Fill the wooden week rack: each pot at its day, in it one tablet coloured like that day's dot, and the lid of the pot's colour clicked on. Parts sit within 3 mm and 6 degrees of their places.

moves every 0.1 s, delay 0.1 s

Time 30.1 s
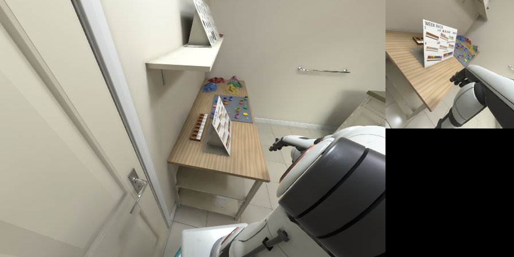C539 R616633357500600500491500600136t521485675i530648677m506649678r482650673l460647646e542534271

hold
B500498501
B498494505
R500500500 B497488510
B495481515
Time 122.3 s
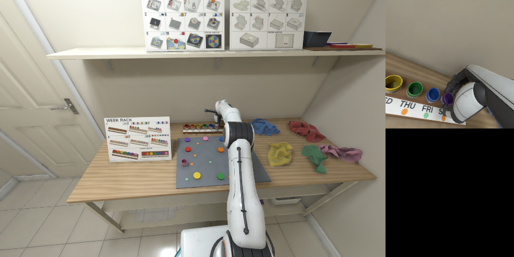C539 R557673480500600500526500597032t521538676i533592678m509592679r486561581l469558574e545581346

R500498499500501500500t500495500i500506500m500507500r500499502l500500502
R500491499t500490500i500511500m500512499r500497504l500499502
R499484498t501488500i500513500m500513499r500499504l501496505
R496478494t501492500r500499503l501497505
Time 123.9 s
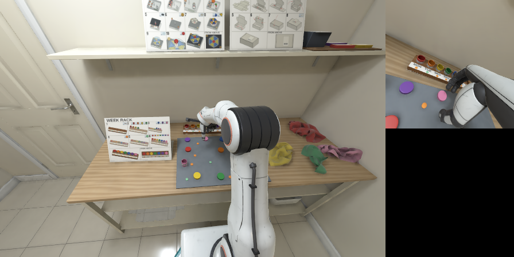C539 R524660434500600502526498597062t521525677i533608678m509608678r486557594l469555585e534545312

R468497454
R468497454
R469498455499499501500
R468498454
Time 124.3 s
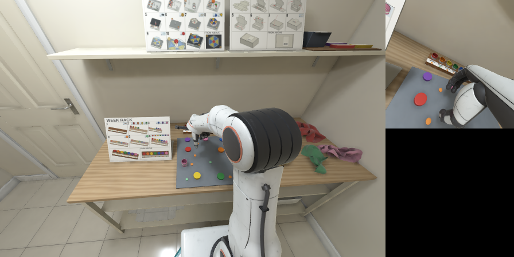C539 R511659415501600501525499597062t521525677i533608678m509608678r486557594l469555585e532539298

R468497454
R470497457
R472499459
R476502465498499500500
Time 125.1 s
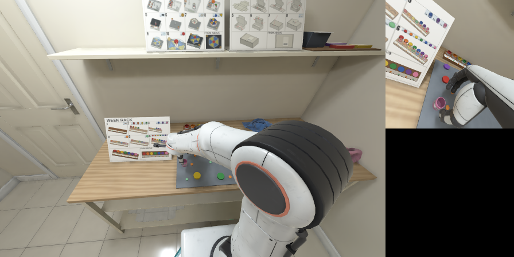C539 R490662385501600501524499597062t521525677i533608678m509608678r486557594l469555585e532535281

R499510499
R501505500
hold
hold
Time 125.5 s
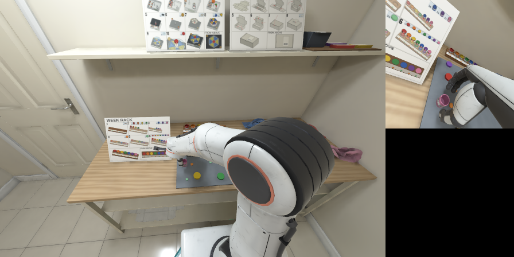C539 R489666385501600500524500597062t521525677i533608678m509608678r486557594l469555585e530536284

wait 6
R501500500
hold
hold
hold
R501507500t500506500i500494500m500495500
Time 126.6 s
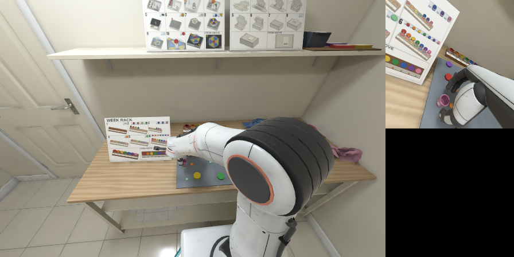C539 R489666385500600500524500597062t521525677i533608678m509608678r486557594l469555585e530536284

R501514501t500511500i500489500m500489500
R501517501t500512500i500488500m500488500
R501515500t500510500i500489500m500488500
R501509499t500508500i500494500m500495500
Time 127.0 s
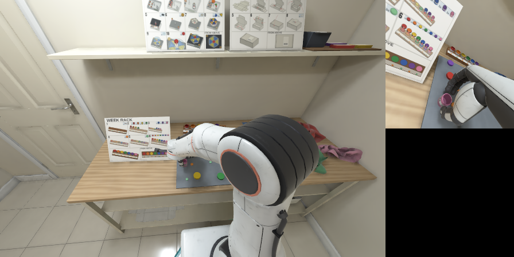C539 R489671385500600500524500597042t521535677i533598678m509598678r486557594l469555585e528536287

Rt500503500i500496500m500496500
Rt500500499
Rt501507498i499495498m500495498r500500497l501500498
Rt501514496i499492497m500493497r500500496l501501496
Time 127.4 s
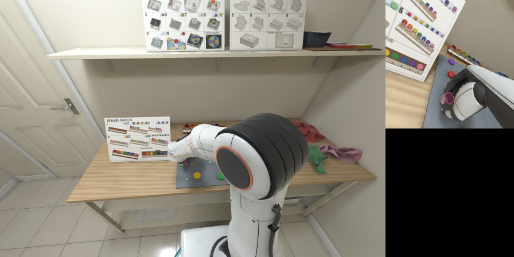C539 R489673385500600500524500597032t521539677i534592678m509592678r486557594l469555585e527537289

Rt501516496m500493497r500500496
R500498500t501516496i499492498r500500496l501501496
R501492500m500493498r500500496l501501497
R502486501t502515496r500501496l501501497
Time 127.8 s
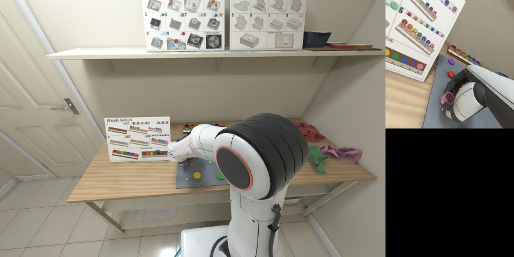C539 R489673385500600500524500597029t521541676i534590677m509591677r486557589l470556580e527537289

R506481505r500501496l500501497
R511481511
R520485522r499501496l500501497
R528491532
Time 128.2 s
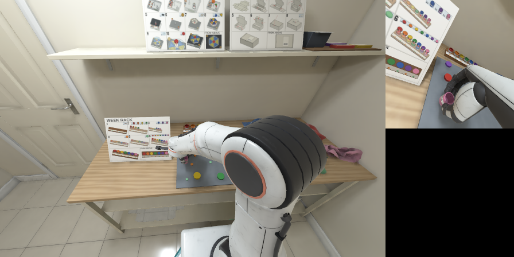C539 R492666388500600500524500597029t521541676i534590678m509591678r486558584l470558576e530536285

R533495538r500501497l500501497
R534496540
R536496540r500502498
R536495540
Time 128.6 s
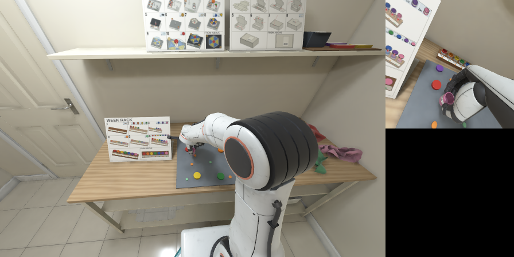C539 R504664404500600499523501597029t521541676i534590678m509591678r486559580l469559573e531537292

R535495540
R535495540
R536496540
R535495540
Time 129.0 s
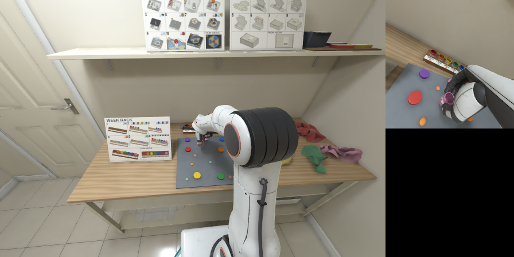C539 R520662421500600499523501597029t521541676i534590678m509591678r486560580l469559572e533541303

R536495541
R535495540
R535496540
R536495541
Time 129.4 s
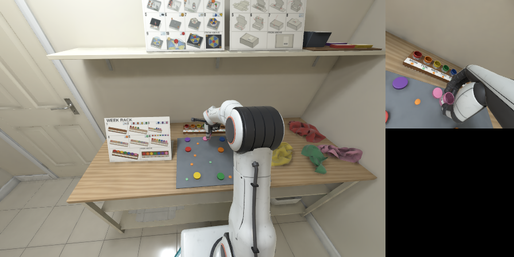C539 R534661439500600499523501597029t521541676i534590678m509591678r486560580l469559572e537547314

R535496540
R535496541
R535496541
R534496540t503515496m499492497r499501499
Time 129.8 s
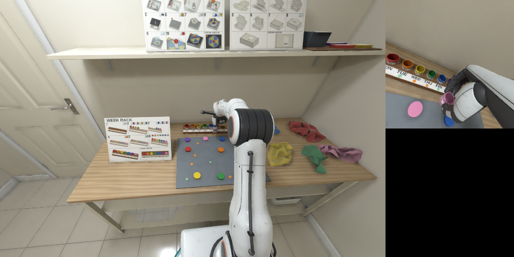C539 R550660457500600499523501597029t521541676i534590678m509591678r486560580l469559572e542556327

R532496537
R529498534
R524501529
R518507522
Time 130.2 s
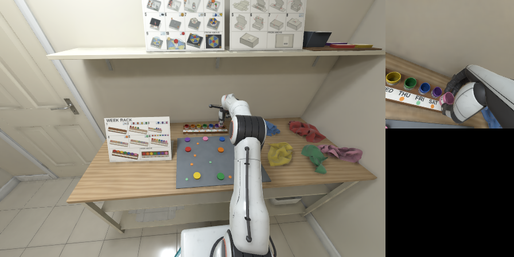C539 R564659473500600499523501597028t522541676i534591678m508590677r485561579l469559572e548570340

R511513513
R506518507
R502514502
R500509500
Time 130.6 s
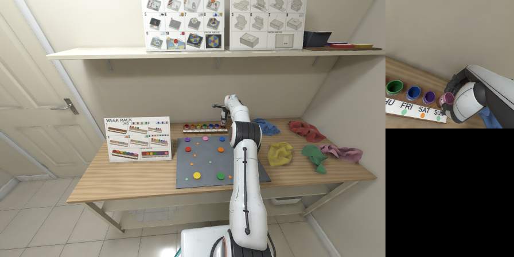C539 R570664480500600500524500597028t522541676i534591678m508590677r485561579l469559572e551580345

R499503499
R499501499
hold
hold
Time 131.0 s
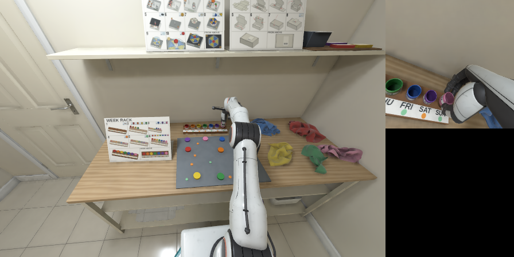C539 R570667480500600500524500597028t522541676i534591678m508590677r485561579l469559572e551581346

hold
hold
Rt501515496m500493497
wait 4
R499498498
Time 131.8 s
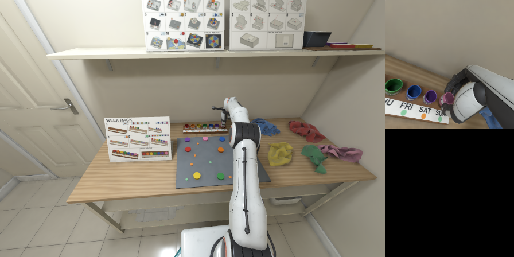C539 R570667480500600500524500597028t522541676i534590678m508590677r485561579l469559572e551581346

hold
hold
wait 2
R501500499
R501501499
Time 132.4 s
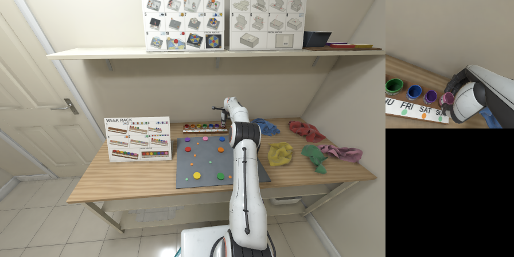C539 R569667480500600500524500597028t522541676i534590678m508590677r485561579l469559572e551581346

R501503499
R500504499t500515496
R500504498
R500504499
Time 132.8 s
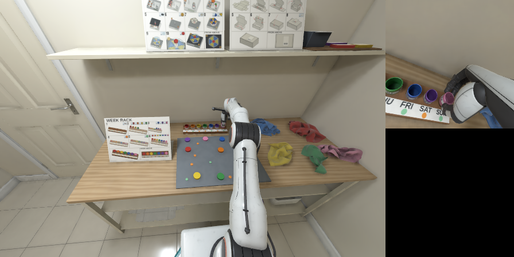C539 R570669480500600500524500597028t521541676i534590678m508591677r485561579l469559572e551581346

R500504499
R500504499
R500504499
R500504499
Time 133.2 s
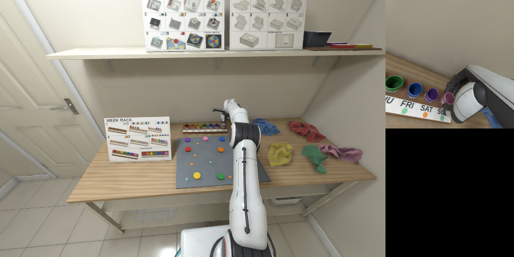C539 R570671480500600500524500597028t521541676i534590678m508591677r485561579l469559572e551582346

R500505499
R500504499
hold
hold
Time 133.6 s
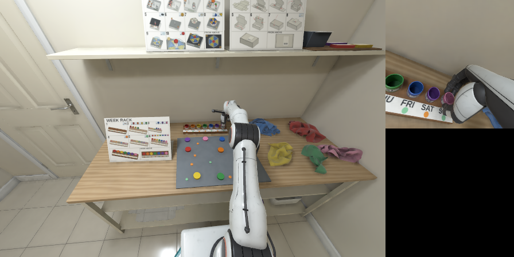C539 R570673480500600500524500597028t521541676i534590678m508591677r485561579l469559572e551583347

hold
R500499499500501500500t501507499i499496499m500496499
Rt500501500i500499500m500499500
R499499499500501500500t500499500i500501500m500501500
R499499499500502500500t500499500i500502500m500502500
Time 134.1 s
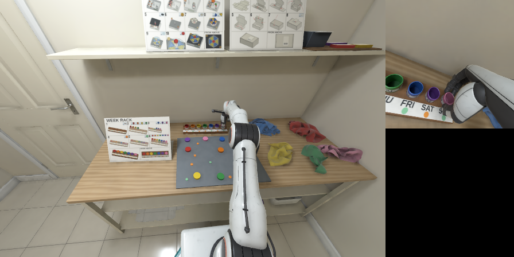C539 R570673480500600500525500597030t521540676i534591678m508591678r485561579l469559572e551583347

Rt500499500i500503500m500502500
R500498499500501500500t500498500i500503500m500503500
R500492498500501500500t500491500i500509500m500510500r500498505l501498504
R500485498t501487500i500514500m500514500l500498504
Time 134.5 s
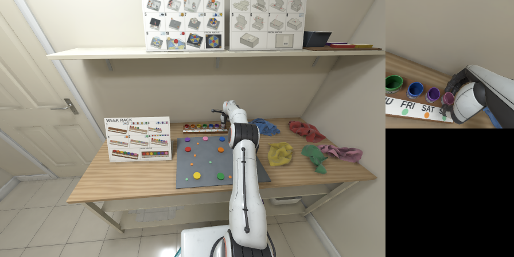C539 R570673480500600500527500596035t521538676i534594678m508594678r485561579l469559572e551583347

R499480497r500498510l501497508
R496480494500499500500r500499507l500499505
R490483486500498500500r500500505l501500504
R485487478500498500500r500500503l501500502
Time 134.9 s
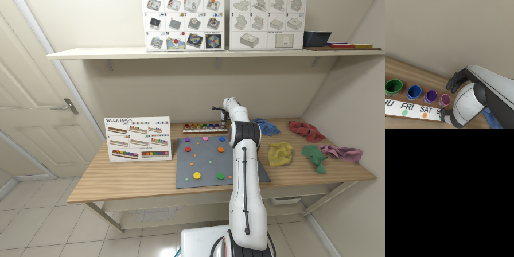C539 R569666479500600500527500596061t521526676i534608678m508607678r486558589l469556580e550579345

R483489476r500500503l501499503
R485491479499499500500l500500502
R490494485r500499502l501500502
R494496490499499500500l501500501
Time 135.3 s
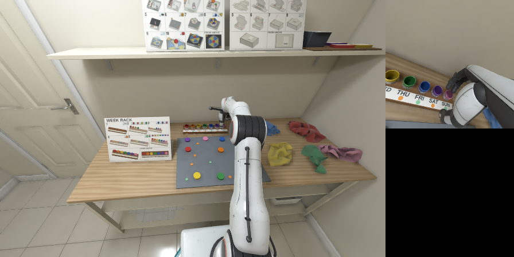C539 R562661470500600501525499597062t522525676i534608678m508608678r486558593l469556583e547567337

hold
hold
hold
Rt500499501i500502501
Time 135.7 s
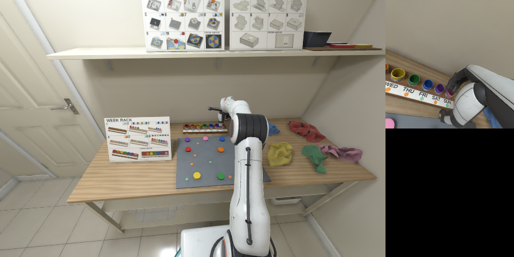C539 R561661468501600500524500597062t522525676i534608678m508608678r486557594l470555584e547565335

Rt500490502i498512502m499488495
Rt500476502i494526502m499465471
Rt501472500i492528499m500457443
Rt500473497i492522497m501474446
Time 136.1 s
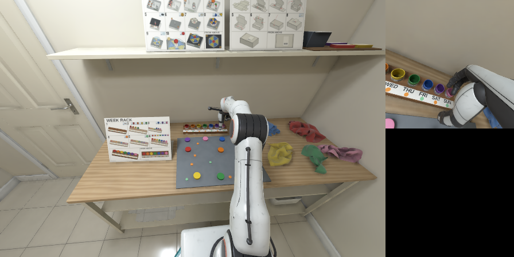C539 R561661468500600500524500597072t521513678i531623680m508589667r486557594l470555584e547565335

Rt500482497i494515496m502492464
Ri496508498m501499485
Rm500499492
hold
